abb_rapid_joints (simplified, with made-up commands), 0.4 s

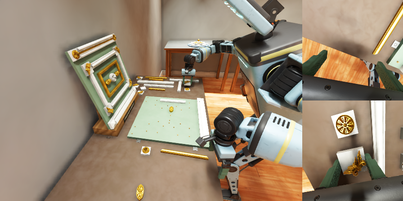R joints 93 69 -83 113 77 -80 -50, 432 -359 37, 0 1 -100, 100 8 0, 53. L joints 135 102 -117 132 -98 87 -138, 299 452 97, 0 0 -100, 20 -98 0, 110. Torso joints 421. Base. Camera 441 850 623, 22 -81 -54, -97 -24 -5
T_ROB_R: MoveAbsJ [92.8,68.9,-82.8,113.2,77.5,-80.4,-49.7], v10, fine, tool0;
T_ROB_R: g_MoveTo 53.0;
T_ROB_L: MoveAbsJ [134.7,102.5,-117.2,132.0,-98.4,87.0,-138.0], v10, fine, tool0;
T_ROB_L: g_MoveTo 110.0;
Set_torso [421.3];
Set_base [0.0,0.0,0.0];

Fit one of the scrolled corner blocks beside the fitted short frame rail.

T_ROB_R: MoveAbsJ [95.8,66.6,-79.4,117.8,80.0,-86.8,-33.5], v150, fine, tool0;
T_ROB_R: g_MoveTo 43.0;
